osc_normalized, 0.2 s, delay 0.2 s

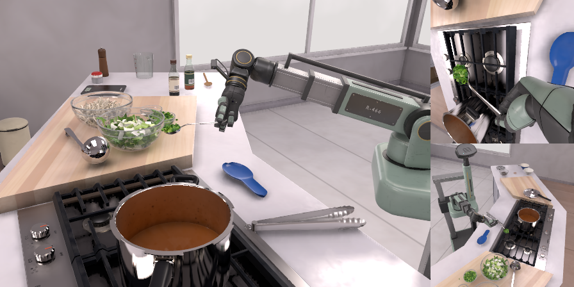R 597 273 244, -14 99 -4, 21 -1 -98, 0, tips 16 43 124, 19 56 125, 5 51 124, -10 44 56. Camera 320 1250 637, 26 -87 -41, -96 -29 1

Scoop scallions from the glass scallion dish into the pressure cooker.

[-0.072, 0.173, 0.001, -0.001, 0.001, 0.133, 1.00, 0.000, 0.000, 0.000, 0.006, 0.019, 0.016, 0.006, -0.007, 0.001, 0.000, 0.000, 0.000]
